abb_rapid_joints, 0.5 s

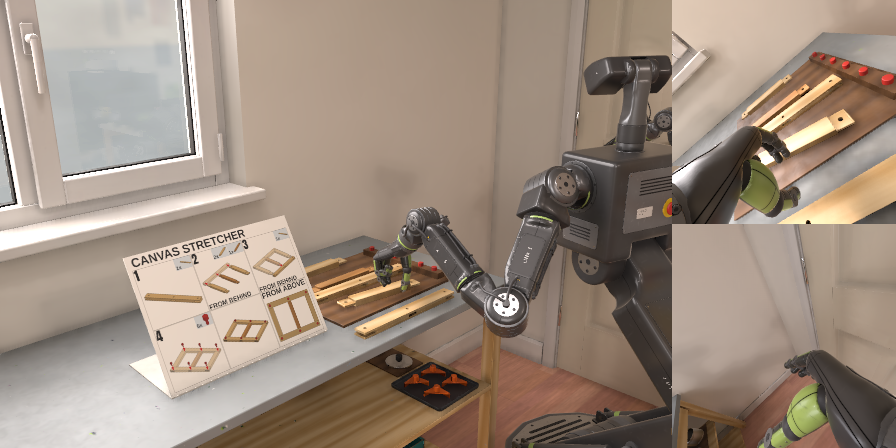R joints 10 61 32 124 78 -89 81, 417 -353 289, 35 71 -61, 80 -57 -21, 96, tips 15 -12 123, 21 106 124, 4 106 125, -13 107 122, -28 104 102. L joints -30 38 53 129 51 -85 8, 284 491 66, 0 0 -100, -96 -29 0, 42, tips 15 -19 124, 24 -76 125, 7 -76 125, -10 -40 66, -21 -39 59. Torso joints 295. Base. Camera -1043 1278 712, 86 -41 -30, -43 -90 -2
T_ROB_R: MoveAbsJ [10.3,60.9,32.1,124.1,77.8,-88.6,80.9], vmax, fine, tool0;
T_ROB_R: g_MoveTo 96.0;
T_ROB_R: Set_thumb [14.9,-12.0,123.1];
T_ROB_R: Set_index [21.1,105.6,124.2];
T_ROB_R: Set_middle [3.9,106.3,125.3];
T_ROB_R: Set_ring [-12.6,106.7,121.6];
T_ROB_R: Set_little [-28.2,104.4,102.2];
T_ROB_L: MoveAbsJ [-29.8,37.6,52.7,128.7,51.4,-85.0,8.1], vmax, fine, tool0;
T_ROB_L: g_MoveTo 42.2;
T_ROB_L: Set_thumb [15.1,-18.7,124.2];
T_ROB_L: Set_index [23.6,-76.2,125.1];
T_ROB_L: Set_middle [6.6,-75.6,124.9];
T_ROB_L: Set_ring [-9.8,-40.2,65.7];
T_ROB_L: Set_little [-21.5,-38.8,59.4];
Set_torso [294.7];
Set_base [0.0,0.0,0.0];

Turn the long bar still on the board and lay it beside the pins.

T_ROB_R: MoveAbsJ [10.3,60.9,32.2,124.1,77.8,-88.7,80.9], vmax, fine, tool0;
T_ROB_L: MoveAbsJ [-7.2,53.4,24.9,109.7,47.5,-78.7,16.4], vmax, fine, tool0;
T_ROB_L: g_MoveTo 44.6;
T_ROB_L: Set_thumb [15.1,-17.0,124.2];
T_ROB_L: Set_index [23.6,-75.9,125.1];
T_ROB_L: Set_middle [6.6,-76.4,124.8];
T_ROB_L: Set_ring [-9.9,-39.9,65.3];
T_ROB_L: Set_little [-21.3,-38.8,59.6];
Set_base [-0.1,-0.1,0.0];
